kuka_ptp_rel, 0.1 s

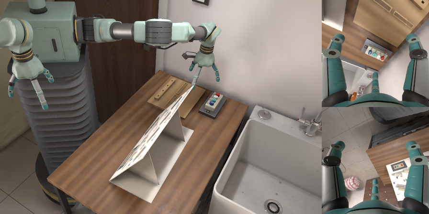R joints 108 10 -77 103 -112 125 143, 383 22 1175, 0 0 -100, 0 100 0, 142, tips 0 -82 147, 71 41 147, -71 41 147. L joints 117 37 92 92 44 86 51, 165 696 1036, 2 -2 -100, -93 -36 -1, 142, tips 0 83 147, 71 -41 147, -71 -41 146. Torso joints 406. Base. Camera 1175 326 1853, -71 13 -70, 13 99 6

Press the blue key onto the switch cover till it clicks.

END
